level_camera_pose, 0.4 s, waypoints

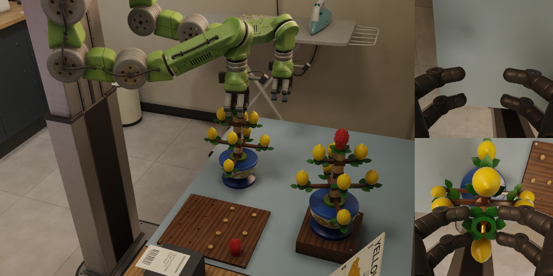R 56 656 1202, -1 100 0, -24 -1 -97, 28, tips 19 -22 130, 18 22 130, -18 22 130, -18 -22 130. L 227 729 1445, 0 100 0, -31 0 -95, 42, tips 18 29 131, 18 -29 131, -18 -29 131, -18 29 131. Base. Camera 899, -3 52 85, 100 5 0
R514664551499600500476499403028t500500500i500500500m500500500r500500500 L557682611500600500469500405042t500500500i500500500m500500500r500500500 B500500500

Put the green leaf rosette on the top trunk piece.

R514664551499600499476499403031t500498500i500501500m500501500r500499500 Lt500499500m500499500
